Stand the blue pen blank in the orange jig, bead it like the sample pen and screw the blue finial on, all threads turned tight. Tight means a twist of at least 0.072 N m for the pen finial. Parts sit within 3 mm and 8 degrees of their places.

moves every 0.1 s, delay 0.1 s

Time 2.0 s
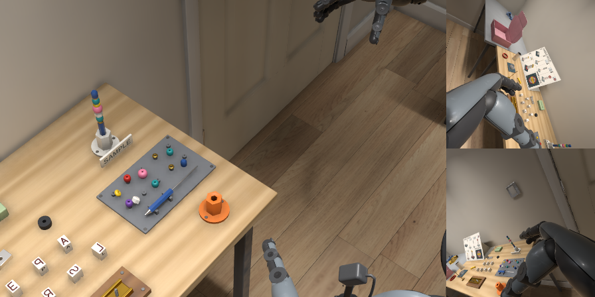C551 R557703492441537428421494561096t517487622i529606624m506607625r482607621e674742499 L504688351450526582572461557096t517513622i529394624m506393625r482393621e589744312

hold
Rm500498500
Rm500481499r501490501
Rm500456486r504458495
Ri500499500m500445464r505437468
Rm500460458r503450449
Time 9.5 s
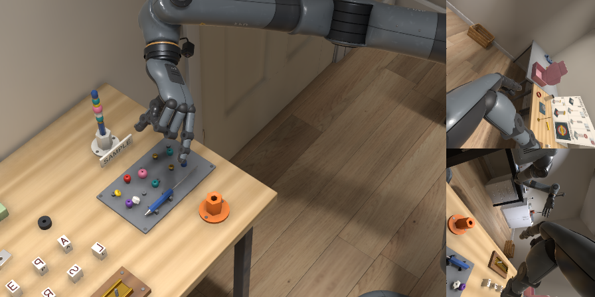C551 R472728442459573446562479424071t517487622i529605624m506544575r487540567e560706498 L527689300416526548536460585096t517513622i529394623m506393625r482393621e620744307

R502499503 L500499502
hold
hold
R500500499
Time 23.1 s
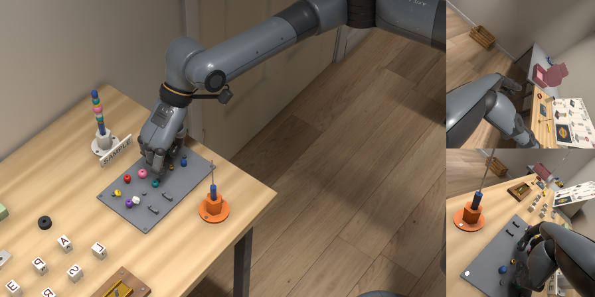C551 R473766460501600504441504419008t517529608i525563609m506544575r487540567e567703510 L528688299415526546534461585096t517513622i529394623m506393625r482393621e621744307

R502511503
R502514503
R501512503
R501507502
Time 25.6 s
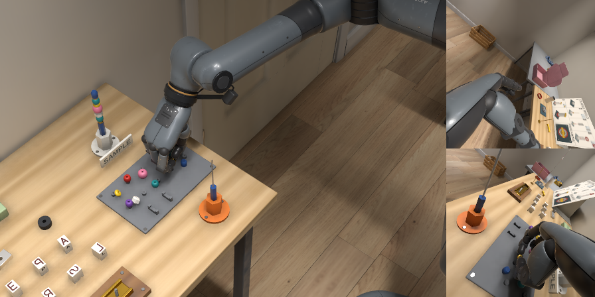C551 R476763459501600504438504421000t517535608i525555608m506544569r487540561e568703512 L528688299415526546534461585096t517513622i529394623m506393625r482393621e621744307

R521459476500508499500e509480510
R521458475500508499500m500500497r500501498e508479508
R521458475500509500500e505479505
R521458475500509500500m500501498r500501499e504479503
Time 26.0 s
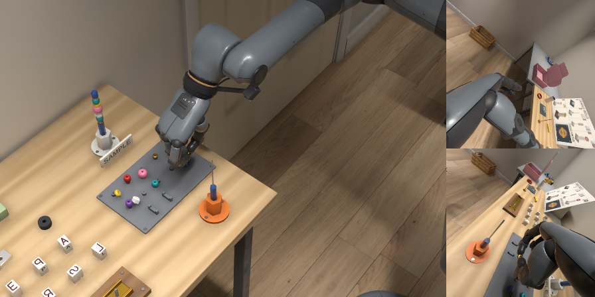C551 R485746448502600504429504430000t516536608i525556608m506544566r487541558e572693516 L528688299415526546534461585096t517513622i529394623m506393625r482393621e621744307

R521461475499509499500
R519474478499508499500
R515487482500507500500m500500499r500501499
R508496490500505500500
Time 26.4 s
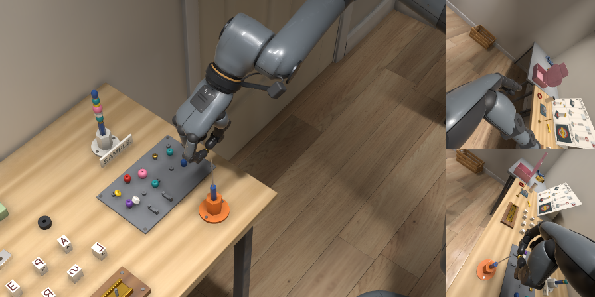C551 R493732438503600503421504439000t516536608i525556608m506545564r487541557e573686517 L528688299415526546534461585096t517513622i529394623m506393625r482393621e621744307

hold
hold
R500500500
R501501500500500499500
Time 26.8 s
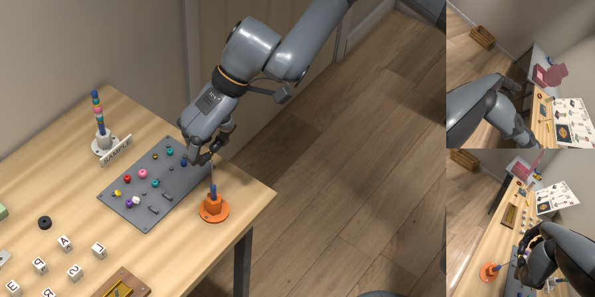C551 R494731437503600503419504442000t516536608i525556608m506545564r486542557e573685517 L528688299415526546534461585096t517513622i529394623m506393625r482393621e621744307

R502504500499500497500
R502507501498500496500
R501508501498500497500
R501509500499500498500
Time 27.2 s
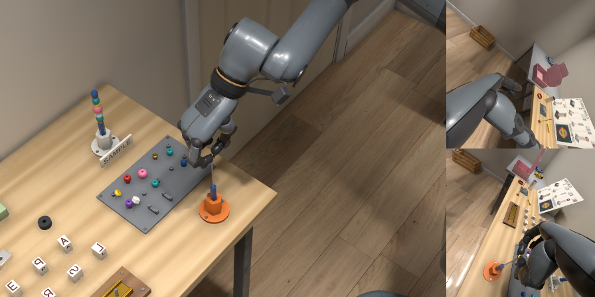C551 R495733437507600501419506442000t516536608i525556608m506545564r486542557e573686517 L528688299415526546534461585096t517513622i529394623m506393625r482393621e621744307

R501512500
R500517500
R501524499
R501529500
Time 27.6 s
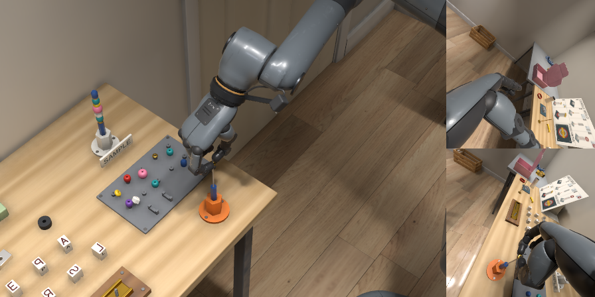C551 R495738437508600501419507442000t516536608i525556608m506545564r486542557e573689517 L528688299415526546534461585096t517513622i529394623m506393625r482393621e621744307

R501530500t502506497i500498500r500501500e500510500
R501528500
R501521500
R500514500
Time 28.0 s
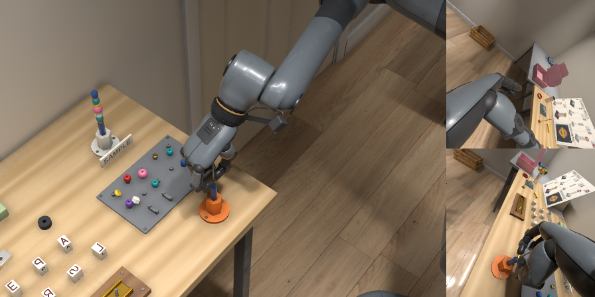C551 R496752437508600501419507442000t517536608i525556610m506545564r486543557e573693517 L528688299415526546534461585096t517513622i529394623m506393625r482393621e621744307

R500507500
hold
hold
R500500500t502503498r500499500
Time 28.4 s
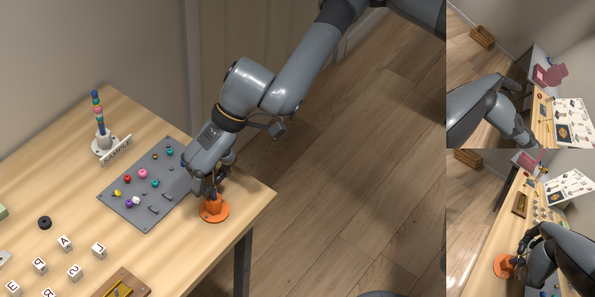C551 R496754437508600501419507442000t517536608i525557610m506545564r486543557e573696517 L528688299415526546534461585096t517513622i529394623m506393625r482393621e621744307

Rt501502499i500499499m500500501r500499501
R500501500t500501500i500499500r500500501
Rt499500500i500501500m500500499r500501500
R500501500t500499500i500501500m500500499
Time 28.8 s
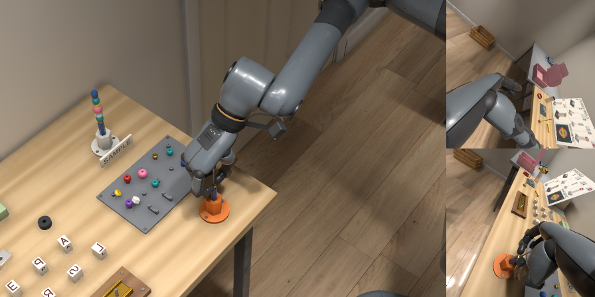C551 R496754437508600501419507442000t517536608i525557610m506545564r486542557e573696517 L528688299415526546534461585096t517513622i529394623m506393625r482393621e621744307

Rt500498500i500503500
Rt500497500i500503500
R500498500t500494500i501507500m500500502r500499501
R500487500t501494500i501509500m500500506r500498504
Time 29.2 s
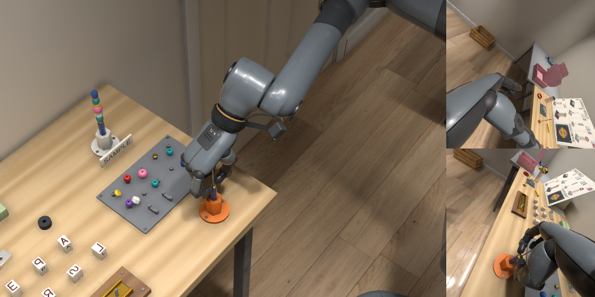C551 R496754437508600501419507442002t516533608i525559609m506545563r486543557e573696517 L528688299415526546534461585096t517513622i529394623m506393625r482393621e621744307

R500472500i501505500m500498507r500499505
R500459500i500501500m500499507r500499505
R499452502501500501500m500500505r500499505
R493459511503500504500m500501504r500499504
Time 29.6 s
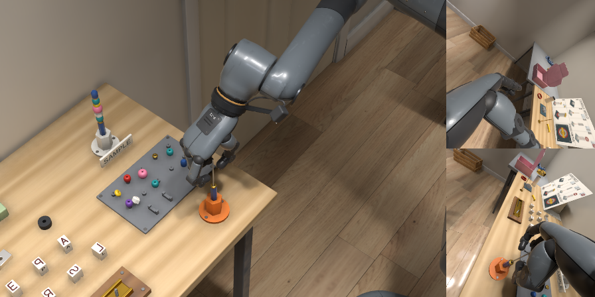C551 R496741437507600501419507442009t517528608i526566609m506543572r487541563e573691517 L528688299415526546534461585096t517513622i529394623m506393625r482393621e621744307

R485473522506499507500r500499503
R478490533508499510500e507493505
R474503538510499513500e509499507
R476519536511499514500e509507507
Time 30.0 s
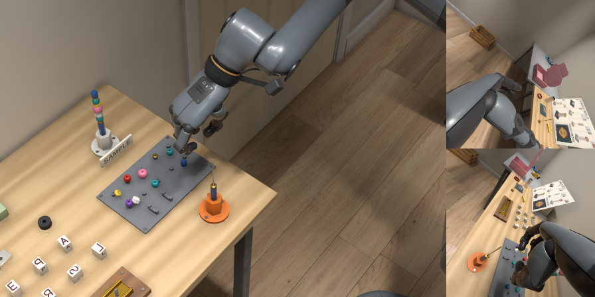C551 R488732447495599510419502441010t517528608i526565609m506544575r487540566e575686519 L528688299415526546534461585096t517513622i529394623m506393625r482393621e621743307

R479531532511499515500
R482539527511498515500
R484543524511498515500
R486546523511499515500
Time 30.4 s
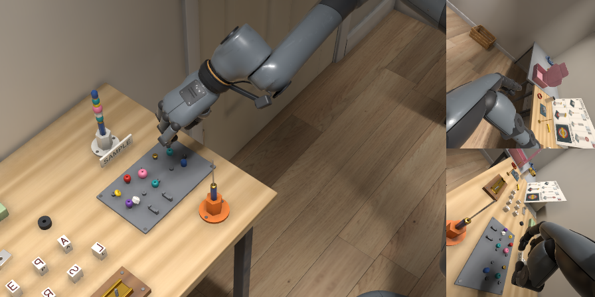C551 R479745461474593526421495439010t517528608i526565609m506544575r487540566e578691521 L528688299415526546534460585096t517513622i529394623m506393625r482393621e620744306

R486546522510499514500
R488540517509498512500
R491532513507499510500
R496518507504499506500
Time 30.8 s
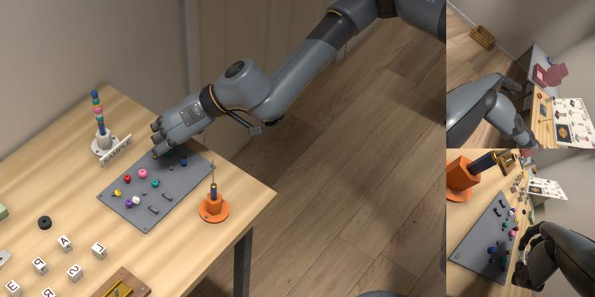C551 R472762470457582538423489437010t517528608i526565609m506544575r487540567e581706521 L528688299415526546534461585096t517513622i529394623m506393625r482393621e621744306

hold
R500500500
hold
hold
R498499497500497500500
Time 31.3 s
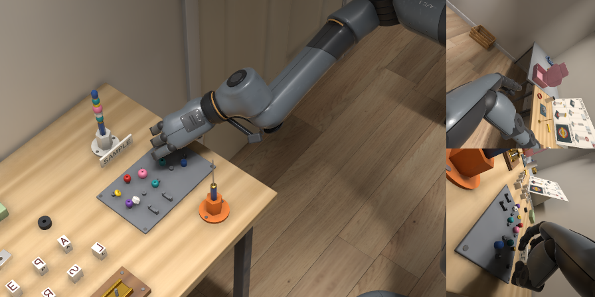C551 R472765471454580539424488436010t517528608i526565609m506544575r487540567e582710521 L528688299415526546534461585096t517513622i529394623m506393625r482393621e621744307

R496498493500494500500
R494499489500491500500
R493500487500489500500
R494500488500489501500
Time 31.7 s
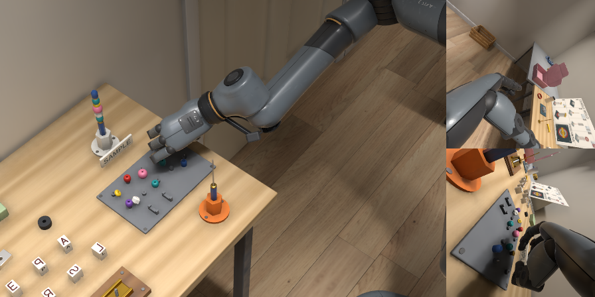C551 R470765469451580536430488430010t517528608i526565609m506544575r487540567e580709520 L528688299415526546534461585096t517513622i529394623m506393625r482393621e621744307

R496500491500491500500
R498500495
hold
hold
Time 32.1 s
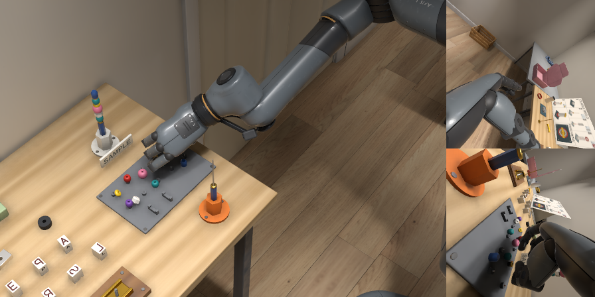C551 R468765465447580530439488422010t517528608i526565609m506544575r487540567e578707519 L528688299415526546534461585096t517513622i529394623m506393625r482393621e621744307

hold
R501506500
R502512500
R503515500
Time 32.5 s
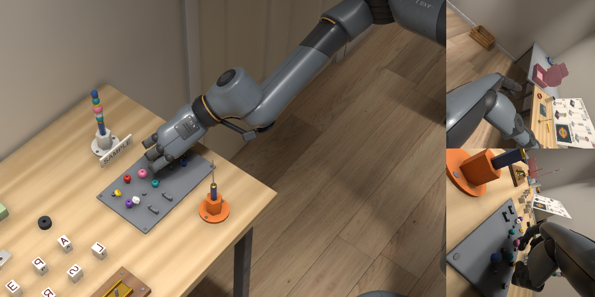C551 R468767464447580529439488422010t517528608i526565609m506544575r487540567e578708519 L528688299415526546534461585096t517513622i529394623m506393625r482393621e621744307

R502513501
R502508501
R501503500
hold
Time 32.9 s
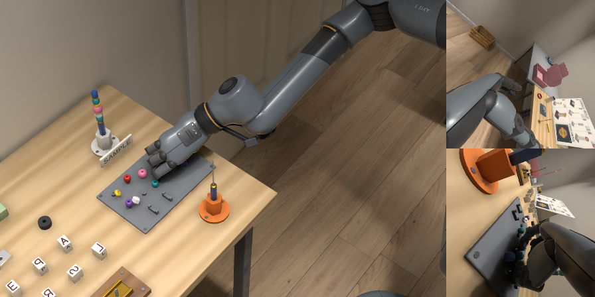C551 R469771465447580529439488422010t517528608i526565609m506544575r487540567e579712519 L528688299415526546534461585096t517513622i529394623m506393625r482393621e621744307

hold
Rt500502500i500497500
Rt500505500i500495500
Rt500504500i500495500
Ri500495500
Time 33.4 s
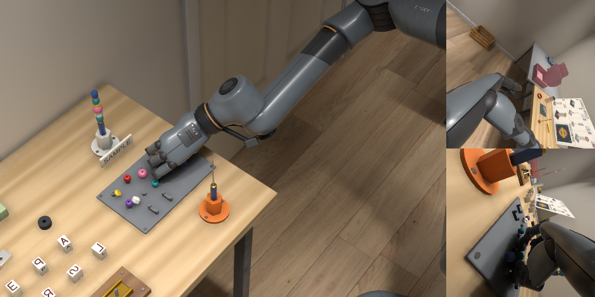C551 R469771465447580529439488422008t518529608i525563609m506544575r487540567e579712519 L528688299415526546534461585096t517513622i529394623m506393625r482393621e621744307

Rt500501500i500495500
Rt500502500i500495500
Rt500498500i500499500
Rt500501499i500498498m500500499
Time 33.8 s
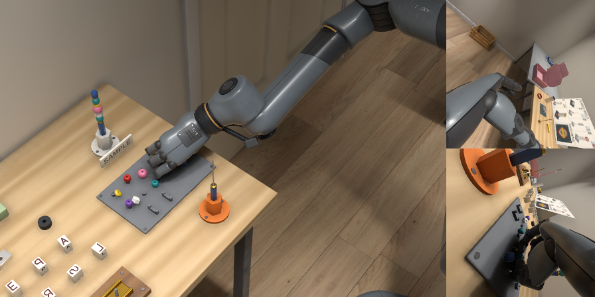C551 R469771464447580529439488422002t517532608i525557610m506544575r487540567e579712519 L528688299415526546534461585096t517513622i529394623m506393625r482393621e621744307

Rt501504498i500496497m500500497r500500497
Rt501504498i500497498
R500498500t500503499i500497499m500500497r500500497
R500493500m500500497r500500497e499492501
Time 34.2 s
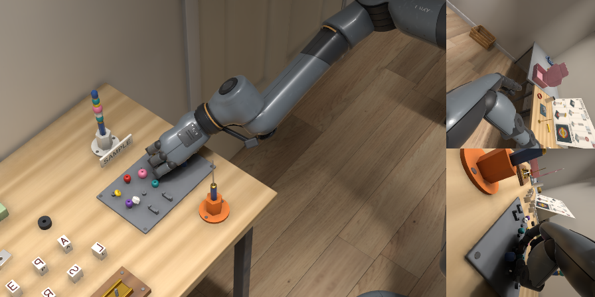C551 R469771465447580529439488422002t517532607i525557609m506544573r487540565e579712519 L528688299415526546534461585096t517513622i529394623m506393625r482393621e621744307

R501485499500499500500m500500497e499486503
R505474494500497500500r500501498e501479506
R509466489500495500500e501472507
R512458486500494500500
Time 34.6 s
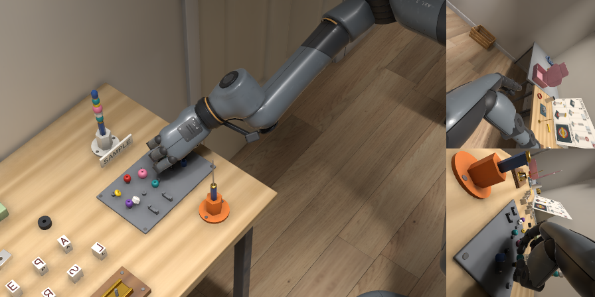C551 R470765464447580528440488421002t517532607i525557609m506544569r487540561e579707520 L528688299415526546534461585096t517513622i529394623m506393625r482393621e621744307

R514455484500493500500
R515454483500492500500
R515455483500492500500t501503499i500496498m500500499
R518458480499492499500t501504499m500500498r500501499
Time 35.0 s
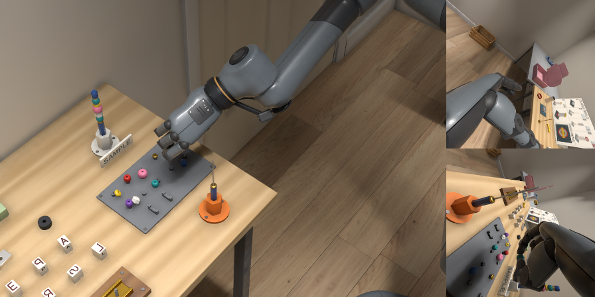C551 R475747457443579523449488415002t517532607i525557609m506544569r487541561e581692523 L528688299415526546534461585096t517513622i529394623m506393625r482393621e621744307

R522463476500492499500i499495497m500500498r500501498
R527473471500492500500m500500498
R530483468500492500500t501503499i500496498e504485500
R528491471500493499500
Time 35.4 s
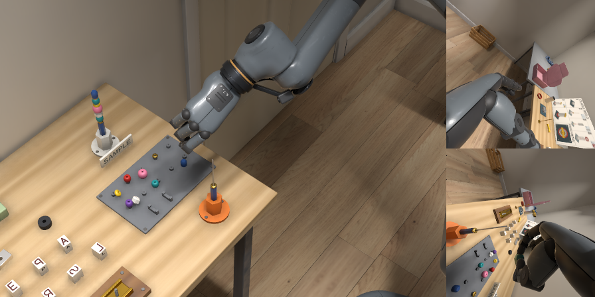C551 R485731446441579516459488410002t517532608i525557609m506544566r487542559e584681524 L528688299415526546534461585096t517513622i529394623m506393625r482393621e621744307

R522496477500495499500t501502499i500497498m500500501r500500501
R512500487m500500502r500499501
Rr500499502
Rm500500502
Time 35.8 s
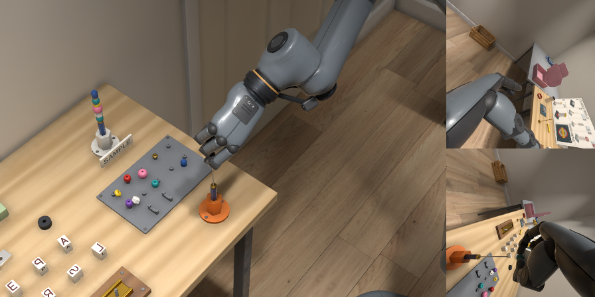C551 R494729436441580511466488407002t517532607i525556609m506544567r487542560e584679524 L528688299415526546534461585096t517513622i529394623m506393625r482393621e621744307

hold
R500500500499500500500
R502503500497500499500
R504507501494500498500
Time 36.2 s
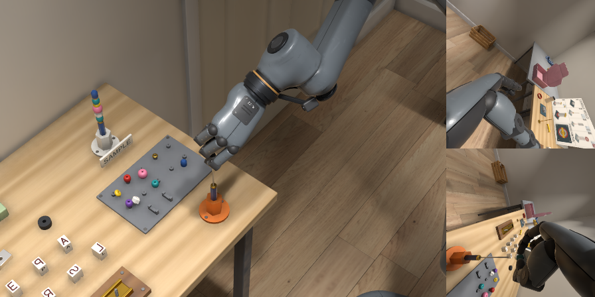C551 R494729436441580511466487407002t517532607i525556609m506544569r487541561e584679524 L528688299415526546534461585096t517513622i529394623m506393625r482393621e621744307

R504509501494500498500
R503508501496500498500
R502509500498500499500
R501510500499500499500
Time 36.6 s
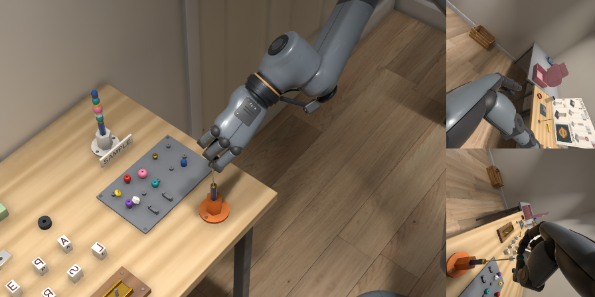C551 R496732436443582505465482408002t517532607i525556609m506544569r487541561e586682525 L528688299415526546534461585096t517513622i529394623m506393625r482393621e621744307

R500511500499500498500
R499511500499500495500
R499509499498500490500t500502500i500499500
R498506500498500486500t500501501i500499501m500500506r500499506
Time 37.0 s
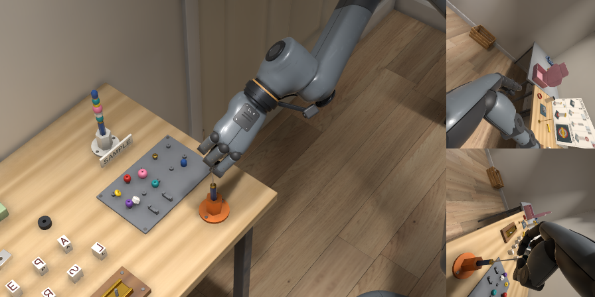C551 R496736436445584504465481408000t518534607i525554608m506544569r487541561e585684525 L528688299415526546534461585096t517513622i529394623m506393625r482393621e621744307

R498505500498500483500t500504501i500497501
R498505500497500482500t500505501
R498509501497500481500
R497512502497500482500t500505500i500499500e486490487
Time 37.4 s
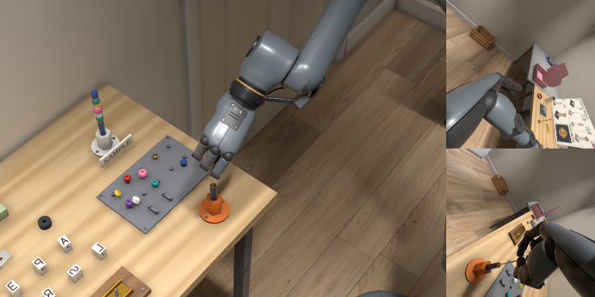C551 R496738436466594500461486409000t518537608i524551609m506543571r487540567e580673520 L528688299415526546534461585096t517513622i529394623m506393625r482393621e621744307

R498501501500500503500t500501499i500498499e502502502
Rt500503498i500496498m500500503r500500497e507507507
Rm500500499
Rr500500497
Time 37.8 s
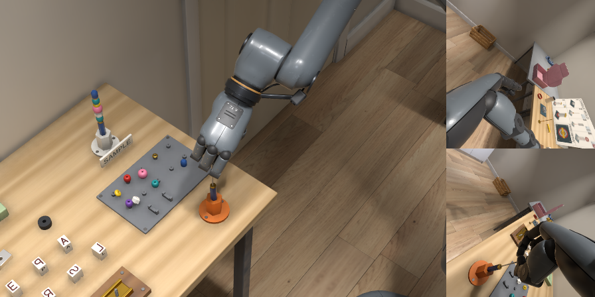C551 R496738435469595499461486409000t518539608i524551609m506544572r487540566e580671519 L528688299415526546534460585096t517513622i529394623m506393625r482393621e621744307

Rm500500497r500500497
Rt500504499i500496498r500500497
Rt500504498m500500497r500500497
Rm500500497r500500497
